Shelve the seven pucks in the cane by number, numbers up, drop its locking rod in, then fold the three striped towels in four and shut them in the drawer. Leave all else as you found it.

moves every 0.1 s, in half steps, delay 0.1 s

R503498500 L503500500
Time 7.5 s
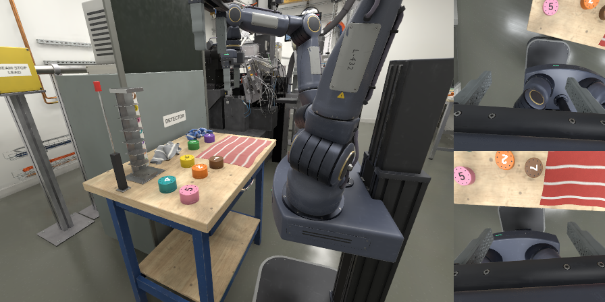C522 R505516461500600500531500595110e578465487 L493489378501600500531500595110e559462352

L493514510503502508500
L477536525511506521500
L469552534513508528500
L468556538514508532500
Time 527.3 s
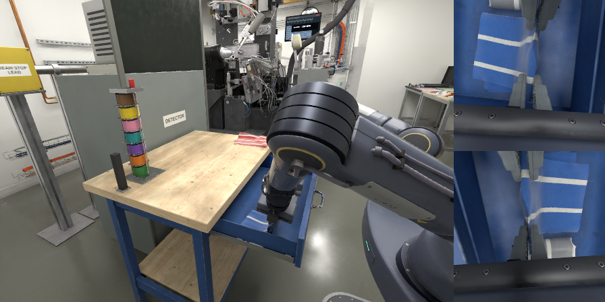C522 R546622415483598496411486544004e602533473 L537624398505592538589514456009e527516319

L504502496
hold
R501498499
L501498499500500500515
L500498500500500500511
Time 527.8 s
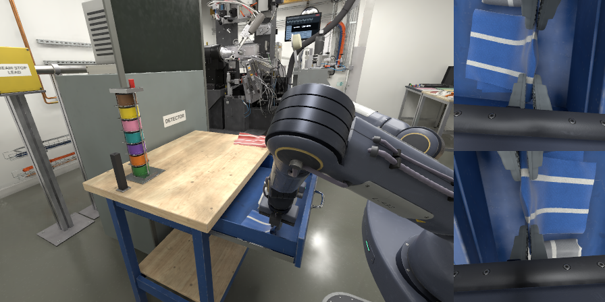C522 R547623414484598495411488544004e602534473 L538626397506593537589512456009e526516320

hold
hold
hold
hold
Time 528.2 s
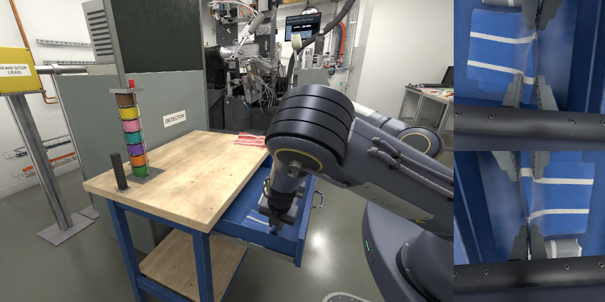C522 R547623415484599495411488544004e602534473 L538626397506593537589512456020e526516320

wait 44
L501500499500500500506
hold
hold
hold
hold
hold
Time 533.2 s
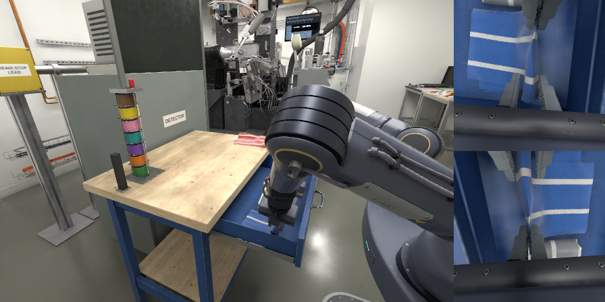C522 R547623415484599495411488544004e602534473 L538626397506593537589512456026e526517320

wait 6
R493488502501500499500 L494488503503500500500
R485478505503500497500 L486480506504500498500
R480472506506500497500 L480476506504500498500
R482472508506502497500 L479478508504502498500
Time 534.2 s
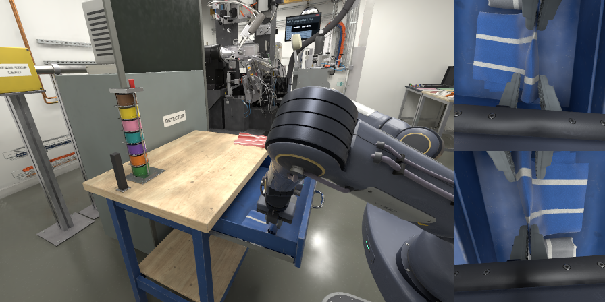C522 R544620416485599497411488544004e601531471 L535622398507592539589512456026e526517316

R482472508504502498500 L481478509506502500500
R481474509504500498500 L482478508506500497500
R482474508506500497500e490498493 L482476508506500497500
R480474506506500497500e488498492 L480476506504500498500
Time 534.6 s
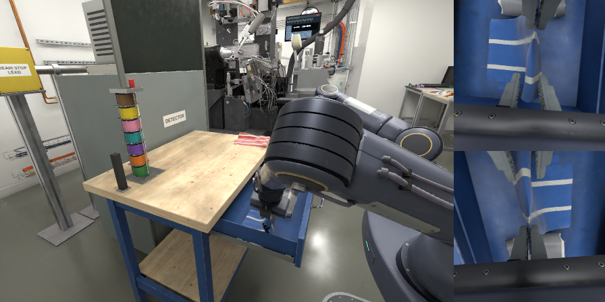C522 R541615417487599500411488544004e600529470 L531618400508590542589512456026e525519312

R480474506504500498500 L481476509504500498500
R480474506504502498500 L482478508506502497500
R480472506506502497500 L482478508
R483472506506500497500 L482476508504500498500
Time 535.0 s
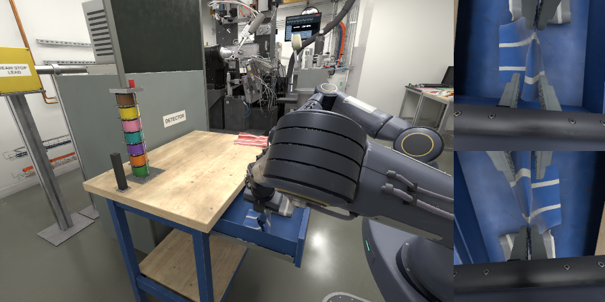C522 R535608419489599504411488544004e597527467 L526613402511589545589512456026e524522307

R483472506504500498500 L482476508507500498500
R482472505504500498500 L482476505507500498500
R482472505506500497500 L482474505504500498500
R482470505506500497500 L480472506506500497500
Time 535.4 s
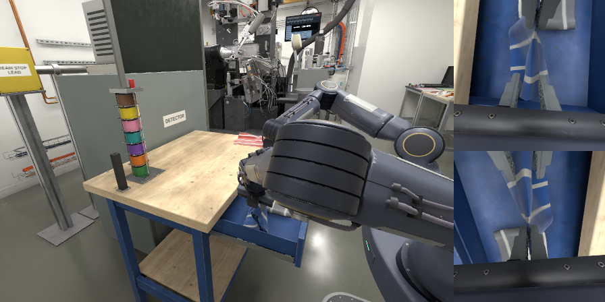C522 R532603420490599507411488544004e596525465 L523608403512587549589513456026e523523305

R482468502506502497500 L482472505506502497500
R482468502506502497500e485496484 L483472504506502497500
R482468502506500497500e487498485 L483472504507500498500
R482466502506500497500e485496484 L483472504507500498500
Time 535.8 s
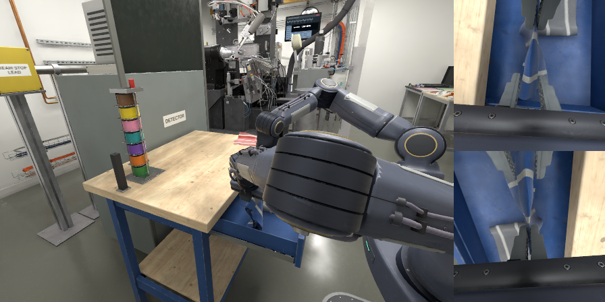C522 R527596421493599512411488544004e593522460 L518602405514584553589512456026e523525301

R483466501507500498500 L482470502506500497500
R483466501507502498500 L483470504506502497500
R483468501506502497500 L483472504506502497500
R485468502506500497500 L483472504506500497500
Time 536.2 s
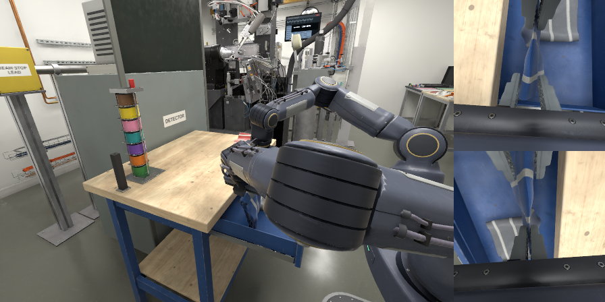C522 R523589422494599516411488544004e590521457 L514596405516581556589512456026e523527299

R490480502 L490482502
hold
hold
hold
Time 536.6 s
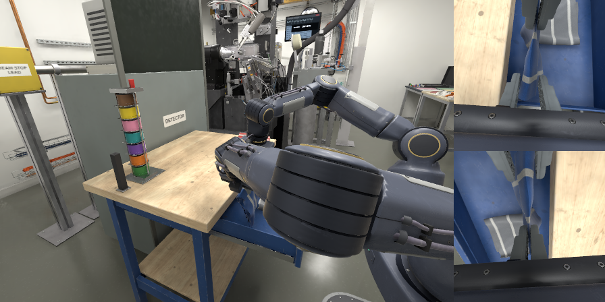C522 R521586422496598518411488544004e589519454 L512593406517580557589512456026e522527299

hold
hold
hold
L503500500
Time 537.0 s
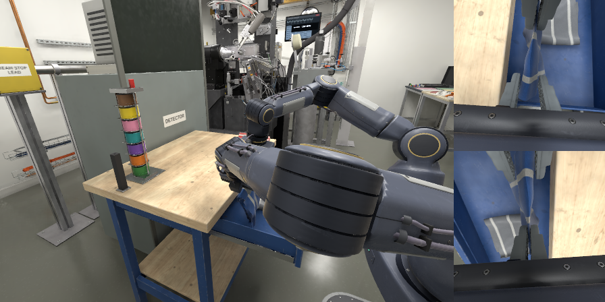C522 R521586422496598518411488544004e589519454 L512594406517580557589512456026e522527299

hold
hold
hold
hold
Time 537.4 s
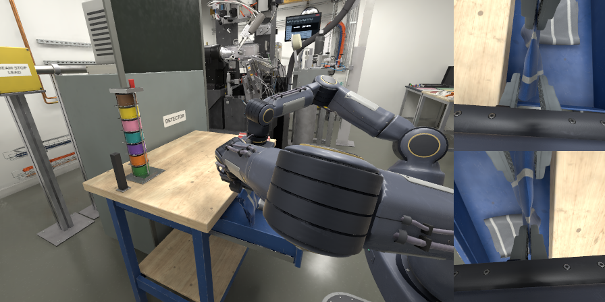C522 R521586422495598518411488544004e589519454 L512594406517580557589512456026e522527299

hold
hold
hold
hold
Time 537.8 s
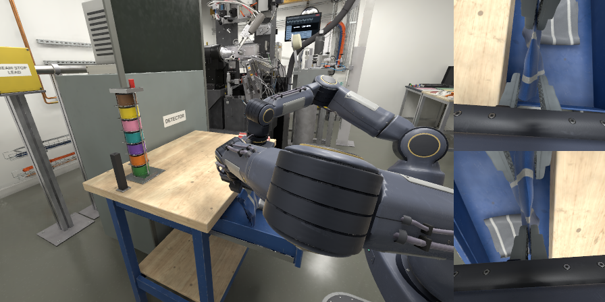C522 R521586422495598518411488544004e589519454 L512594406517580557589512456026e522527299

hold
hold
hold
hold
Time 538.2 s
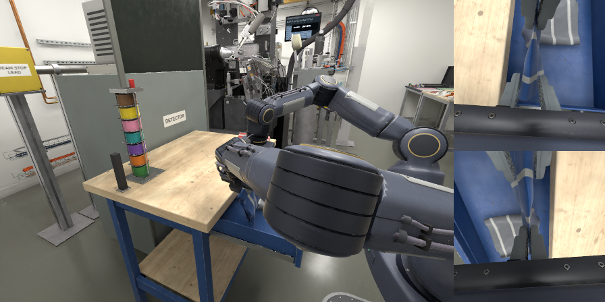C522 R521586422495598518411488544004e589519454 L512594406517580557589512456026e522527299

hold
L503498500500500500491
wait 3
L503498500501500501491
hold
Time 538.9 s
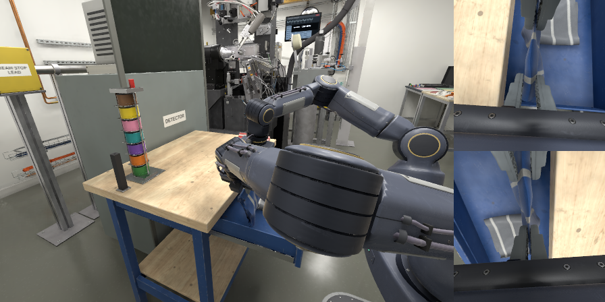C522 R521586422495598518411488544004e589519454 L512594406517580557589512456010e522527298

hold
L500500500
L500500500500500500495
hold
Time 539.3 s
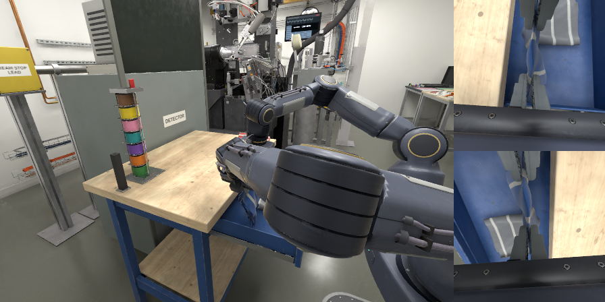C522 R521586422495598518411488544004e589519454 L512594406517580558589513456004e522527298

hold
L503498500
hold
hold
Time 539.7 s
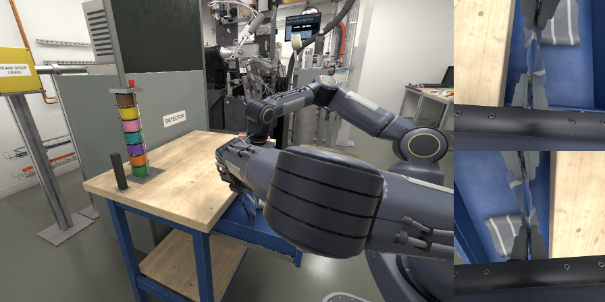C522 R521586422495598518411488544004e589519454 L512594406517580558589512456004e522527298

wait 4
R499506507492500506500 L496500507492500506500
R494514516486498512500 L491500513485498513500e503478538
R494516521484496515500 L491500516482496516500
R492516517482496516500 L491502513484496515500
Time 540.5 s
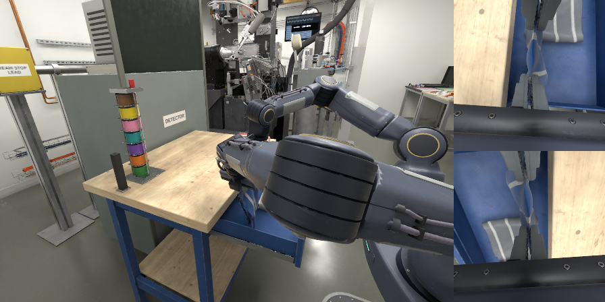C522 R520589424490599511411486544004e593521460 L511594407512585552589515456004e523523305

R491516516484496515500 L492502514484496515500
R489516517482496514500 L492502514482496516500
R491516519482496514500e527532538 L491500513482496516500
R492516517484498515500e527534536 L491500513485496513500
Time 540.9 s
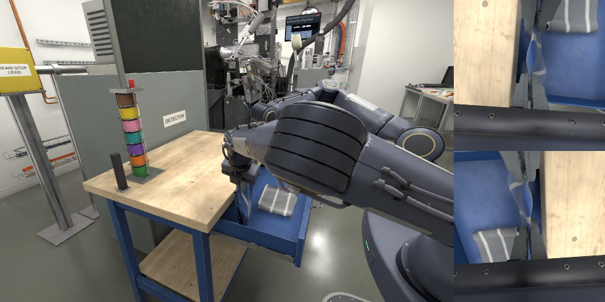C522 R518592428479598498412482543004e599526468 L509595411500591540588519457004e525517315

R495510509491498510500 L498500509492498509500
L500500503
hold
L501498499500500500500
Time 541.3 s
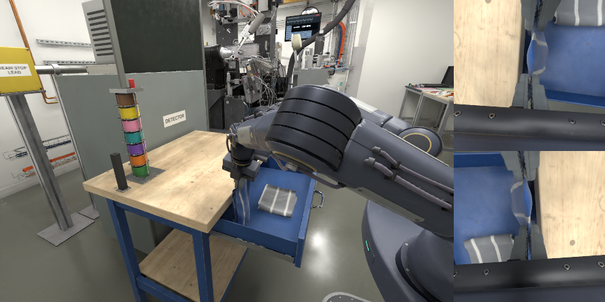C522 R516594430473596492412479543004e601529470 L508595412495593535588521457004e526516318

hold
hold
L501500499
hold
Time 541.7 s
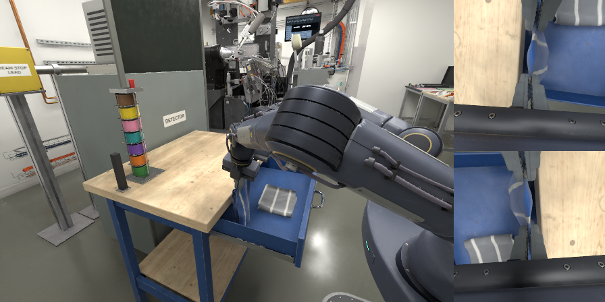C522 R516594430473596492412479543004e601529470 L508595412495593535588521457004e526516318

hold
hold
hold
hold
